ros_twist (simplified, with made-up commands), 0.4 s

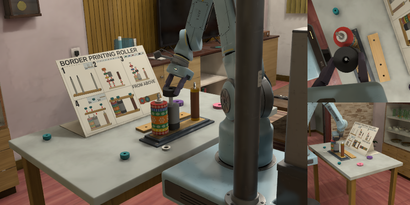R 427 -63 168, 12 56 -82, 99 -16 4, 55. Base. Camera -436 779 489, 71 -64 -30, -68 -73 -5

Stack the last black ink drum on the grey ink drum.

twist: {linear: {x: -0.001, y: 0.001, z: -0.081}, angular: {x: 0.00, y: 0.00, z: 0.00}}
gripper: {position: 0.050}
cmd_vel: {linear: {x: 0.000, y: 0.000}, angular: {z: 0.000}}
